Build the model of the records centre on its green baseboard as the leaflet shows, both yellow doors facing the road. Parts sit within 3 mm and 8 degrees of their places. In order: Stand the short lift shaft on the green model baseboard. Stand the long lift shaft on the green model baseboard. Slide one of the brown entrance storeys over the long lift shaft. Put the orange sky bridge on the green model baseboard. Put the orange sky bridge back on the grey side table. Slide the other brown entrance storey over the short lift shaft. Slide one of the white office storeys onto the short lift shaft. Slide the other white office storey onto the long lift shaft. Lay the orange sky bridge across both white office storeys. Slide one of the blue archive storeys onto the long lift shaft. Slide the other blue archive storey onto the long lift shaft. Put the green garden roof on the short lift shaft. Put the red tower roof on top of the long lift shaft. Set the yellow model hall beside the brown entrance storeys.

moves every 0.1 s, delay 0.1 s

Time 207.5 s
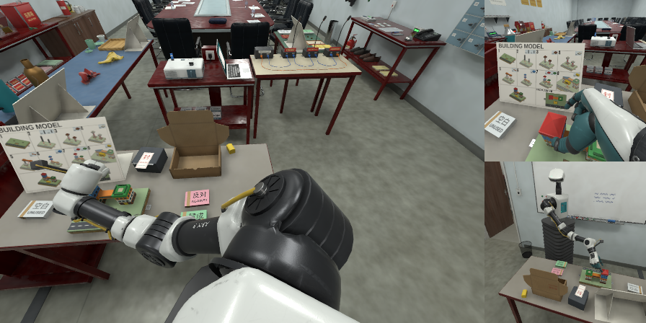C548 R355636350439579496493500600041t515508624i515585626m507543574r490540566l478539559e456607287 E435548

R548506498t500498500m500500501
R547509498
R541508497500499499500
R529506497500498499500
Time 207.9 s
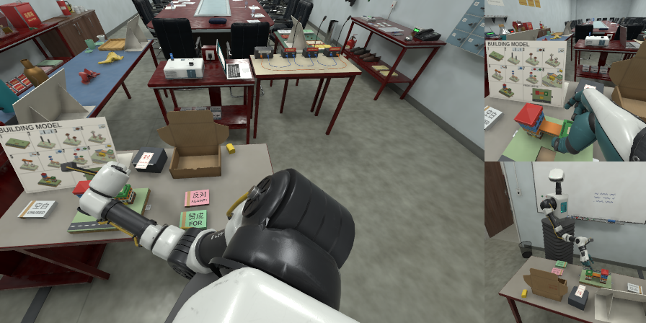C548 R376638349439579496493500600041t515508624i515585626m506543574r490540566l478539560e470619283 E435548

R517504499
R508503499
hold
hold
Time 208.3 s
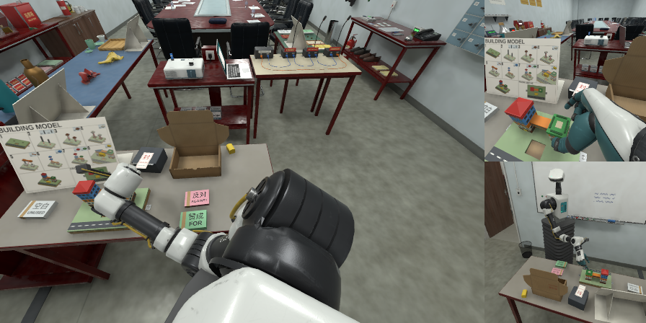C548 R382639349439579495491500600042t515508624i515585626m506543574r490540566l478539560e477624282 E435548

hold
hold
hold
R499501499
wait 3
B500497495
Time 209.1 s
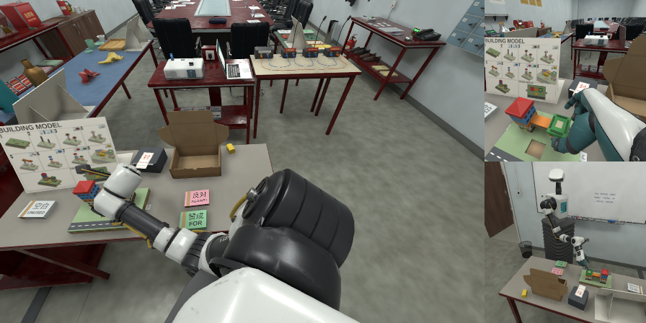C548 R382639349440580495491500600042t515508624i515585626m506543574r490540566l478539560e477624282 E435548

B500488482
B499476464
R502501503 B499466449
B499460442
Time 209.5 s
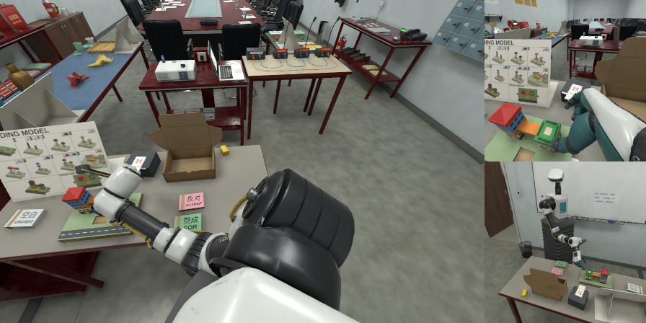C548 R382639349440580495492499600042t515508624i515585626m506543574r490540566l478539560e480624285 E436548

B498460441
B498465448
B499474460
B500487479
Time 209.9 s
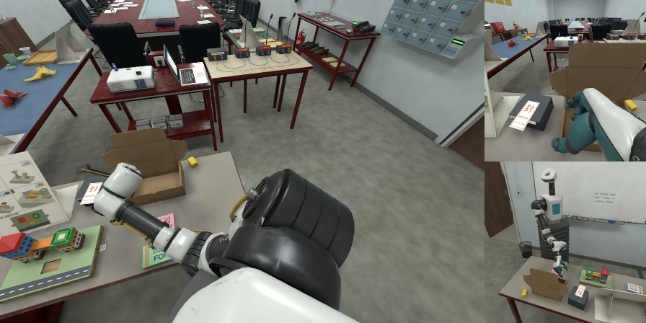C548 R382640349440580495491500600042t515508624i515585626m506543574r490540566l478539560e479624283 E435548

hold
hold
hold
hold
